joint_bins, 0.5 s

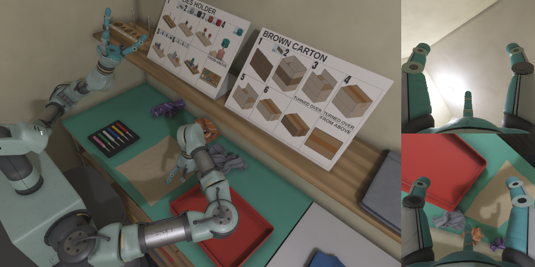R joints 96 38 -81 107 -126 126 116, 468 -171 194, 0 0 -100, 0 100 0, 142, tips 0 -82 147, 71 41 147, -71 41 147. L joints 77 46 -45 121 -47 -39 13, 471 178 666, 31 -33 89, 12 94 31, 142, tips 0 82 147, 71 -41 147, -71 -41 147. Torso joints 292. Base. Camera 47 -579 1043, 53 46 -71, 70 -71 6

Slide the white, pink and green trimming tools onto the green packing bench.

127 128 128 128 128 128 128 255 128 128 128 128 128 128 128 128 128 129 160 116 129 93 226 124 255 128 128 128 128 128 128 128 128 128 129 128 128 128
